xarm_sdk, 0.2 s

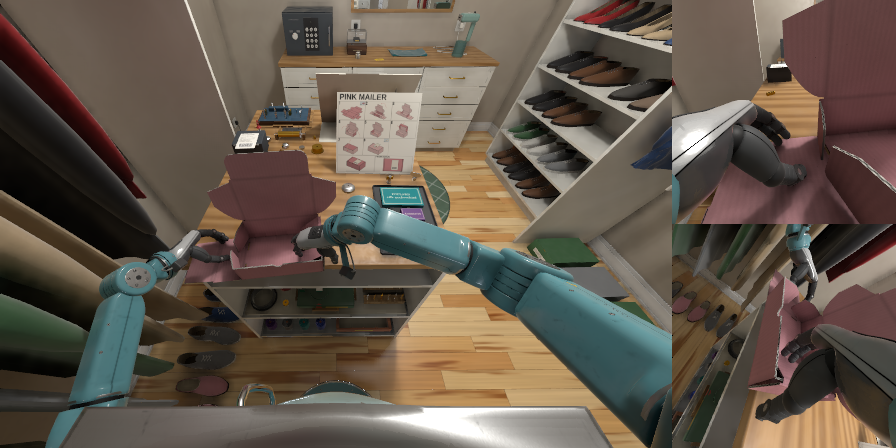R 439 48 53, 15 -7 -99, 31 95 -2, 79, tips 15 -1 124, 21 94 126, 4 93 126. L 484 319 20, 32 -57 -76, -93 -34 -14, 45, tips 18 -17 124, 21 -78 126, 4 -78 125. Base. Head 0 50. Camera 126 -1 553, 64 0 -76, 0 -100 0
right.set_servo_cartesian([438.9, 48.1, 52.6, -178.9, 9.6, 162.3])
right.set_gripper_position(703)
right.move_thumb(14.9, -0.7, 124.4)
right.move_index(21.5, 93.9, 125.7)
right.move_middle(3.7, 93.4, 125.6)
left.set_servo_cartesian([484.4, 319.5, 19.7, -169.4, -39.7, -76.6])
left.set_gripper_position(401)
left.move_thumb(17.7, -17.4, 124.2)
left.move_index(21.4, -77.7, 125.8)
left.move_middle(3.6, -77.6, 125.0)
base.move(0.0, 0.0, 0.0)
head.move(-0.1, 50.0)

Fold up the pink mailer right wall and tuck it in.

right.set_servo_cartesian([445.3, 47.1, 50.5, -179.3, 9.3, 168.2])
right.set_gripper_position(599)
right.move_thumb(14.9, 9.4, 124.4)
right.move_index(21.5, 85.4, 125.7)
right.move_middle(3.7, 92.1, 125.9)
left.set_servo_cartesian([483.6, 319.0, 11.6, -169.7, -39.2, -76.7])
left.set_gripper_position(433)
left.move_thumb(5.4, -13.8, 124.0)
left.move_middle(3.9, -77.0, 125.6)
base.move(0.0, -0.2, 0.0)
head.move(-0.1, 49.9)
